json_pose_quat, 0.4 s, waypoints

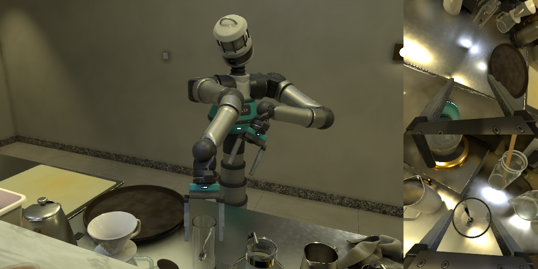R 607 -392 105, 47 -18 -87, -35 -94 1, 78. L 349 -148 163, 26 -54 -80, -28 -84 47, 77. Camera 1293 -671 629, -89 35 -31, 36 93 1
{"right": {"position": [0.607, -0.392, 0.105], "rotation": [0.050, 0.951, -0.170, 0.254], "gripper": 0.078}, "left": {"position": [0.349, -0.148, 0.163], "rotation": [0.268, 0.944, -0.100, 0.166], "gripper": 0.077}}

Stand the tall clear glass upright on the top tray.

{"right": {"rotation": [0.049, 0.951, -0.170, 0.255], "gripper": 0.066}}
